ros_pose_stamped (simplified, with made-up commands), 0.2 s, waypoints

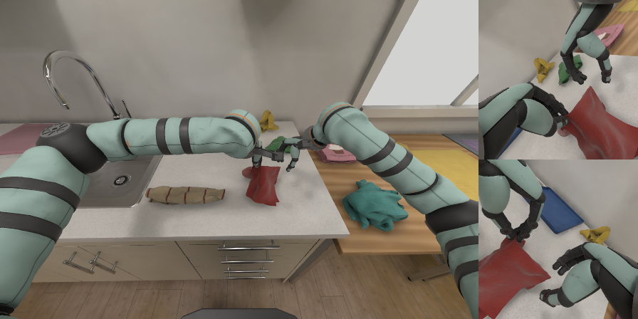R 516 -144 1010, -16 18 -97, 94 32 -10, 36, tips 13 15 105, 18 64 106, 4 64 106. L 497 -54 1023, -1 -14 -99, -98 22 -2, 0, tips 13 -38 102, 19 -47 105, 4 -47 104. Base. Head 0 35. Camera 154 -1 1364, 73 0 -68, 0 -100 0
right_pose: {position: {x: 0.5156, y: -0.1441, z: 1.0101}, orientation: {x: -0.582, y: -0.804, z: -0.028, w: 0.121}}
right_gripper: {position: 0.0362}
right_thumb: {thumb_x: 0.0127, thumb_y: 0.0149, thumb_z: 0.1047}
right_index: {index_x: 0.0179, index_y: 0.0638, index_z: 0.1056}
right_middle: {middle_x: 0.0036, middle_y: 0.0637, middle_z: 0.1055}
left_pose: {position: {x: 0.4967, y: -0.0541, z: 1.0231}, orientation: {x: 0.622, y: -0.780, z: 0.051, w: 0.046}}
left_gripper: {position: 0.0000}
left_thumb: {thumb_x: 0.0132, thumb_y: -0.0379, thumb_z: 0.1023}
left_index: {index_x: 0.0193, index_y: -0.0471, index_z: 0.1052}
left_middle: {middle_x: 0.0039, middle_y: -0.0473, middle_z: 0.1043}
base: {forward: 0.0000, left: 0.0000, turn_left: 0.000}
head: {pan: 0.000, tilt: 0.611}

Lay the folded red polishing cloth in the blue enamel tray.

right_pose: {position: {x: 0.5216, y: -0.1362, z: 1.0058}, orientation: {x: -0.580, y: -0.796, z: -0.017, w: 0.173}}
right_gripper: {position: 0.0347}
right_thumb: {thumb_x: 0.0126, thumb_y: 0.0151, thumb_z: 0.1047}
right_index: {index_x: 0.0179, index_y: 0.0628, index_z: 0.1056}
right_middle: {middle_x: 0.0036, middle_y: 0.0638, middle_z: 0.1056}
left_pose: {position: {x: 0.4964, y: -0.0540, z: 1.0224}, orientation: {x: 0.622, y: -0.780, z: 0.051, w: 0.047}}
left_thumb: {thumb_x: 0.0170, thumb_y: -0.0616, thumb_z: 0.0889}
left_index: {index_x: 0.0162, index_y: -0.0282, index_z: 0.0958}
left_middle: {middle_x: 0.0041, middle_y: -0.0382, middle_z: 0.0998}
base: {forward: 0.0000, left: -0.0006, turn_left: 0.001}
